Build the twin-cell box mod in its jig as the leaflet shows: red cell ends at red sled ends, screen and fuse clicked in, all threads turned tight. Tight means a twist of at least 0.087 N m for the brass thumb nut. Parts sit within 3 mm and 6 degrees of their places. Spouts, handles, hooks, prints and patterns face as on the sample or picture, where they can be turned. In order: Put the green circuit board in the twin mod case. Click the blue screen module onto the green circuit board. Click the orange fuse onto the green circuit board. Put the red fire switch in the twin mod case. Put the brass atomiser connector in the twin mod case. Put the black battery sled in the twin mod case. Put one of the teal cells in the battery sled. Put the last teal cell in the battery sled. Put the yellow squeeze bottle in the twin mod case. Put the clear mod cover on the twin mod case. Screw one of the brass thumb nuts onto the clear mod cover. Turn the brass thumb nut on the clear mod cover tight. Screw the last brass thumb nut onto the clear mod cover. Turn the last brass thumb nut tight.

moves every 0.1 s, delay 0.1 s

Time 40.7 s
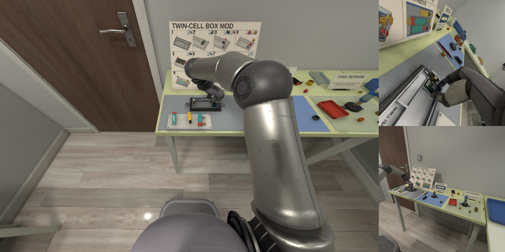C555 R528607358502600496600497491005t514527604i513551605m505538552r492536547e530536296

Rt505537479
R500508499
R500504499
R500502499
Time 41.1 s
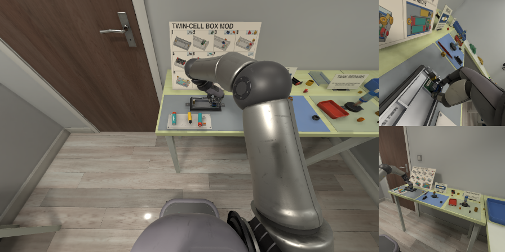C555 R528607358502600496600497491005t513527604i513551605m505538552r492536547e530537296

R500501499
hold
hold
R500501498t504535481i507465479
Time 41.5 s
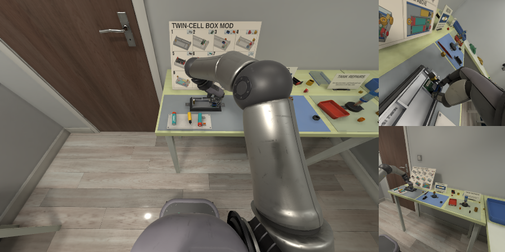C555 R528607358502600496600498491005t513527604i513551605m505538552r492536547e530536296

R500500498t503529487i505471485
R500499498t502524490i504475488
R500498499t502521492i503479491
R500497499t502519493i502481492
Rt502517494i501483493
